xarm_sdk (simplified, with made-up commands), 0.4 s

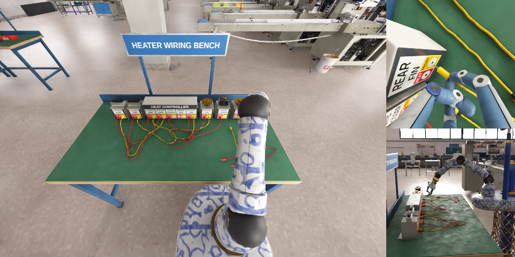R 678 -207 47, 45 -1 -89, -89 0 -45, 13, tips 0 27 99, 8 1 142, -9 3 144. Base. Head 0 49. Camera 19 151 711, 66 0 -75, 0 -100 0
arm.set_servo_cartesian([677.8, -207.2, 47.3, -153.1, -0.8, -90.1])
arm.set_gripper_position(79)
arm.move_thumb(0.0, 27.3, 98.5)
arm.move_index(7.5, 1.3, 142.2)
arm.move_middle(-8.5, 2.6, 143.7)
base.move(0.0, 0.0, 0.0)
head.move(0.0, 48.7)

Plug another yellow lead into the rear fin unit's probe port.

arm.set_servo_cartesian([689.0, -208.6, 46.0, -153.0, -0.8, -90.8])
arm.set_gripper_position(1)
arm.move_thumb(0.0, 27.3, 98.6)
arm.move_index(-2.6, -0.6, 136.7)
arm.move_middle(2.2, 0.5, 137.9)
base.move(0.1, 0.0, 0.0)
